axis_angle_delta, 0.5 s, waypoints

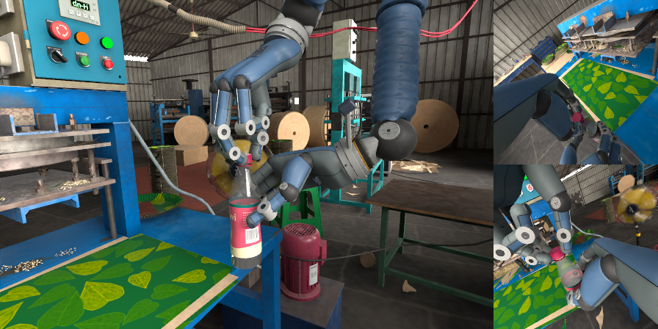R 731 134 161, 46 66 -60, 82 -57 0, 50, tips 27 36 198, 36 112 199, 7 112 199, -22 107 194. L 733 138 289, 0 0 -100, -32 -95 0, 24, tips 26 -48 198, 42 -99 200, 11 -96 200, -18 -64 106. Camera 438 604 364, 52 -83 -18, -85 -52 -3

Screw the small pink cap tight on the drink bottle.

right position: 0.0 -0.1 0.1; rotation: -0.34 -0.83 -0.45 0.3; gripper: 3.6; thumb: 0.2 2.3 -0.5; index: 0.1 -1.4 -0.2; middle: 0.0 -0.7 -0.2
left position: 0.1 0.1 0.0; rotation: 0.00 0.00 -1.00 45.2; gripper: 0.6; thumb: 0.3 -2.7 -0.7; index: -0.2 1.4 -0.4; middle: 0.0 0.9 -0.4; ring: 0.0 0.0 -0.8
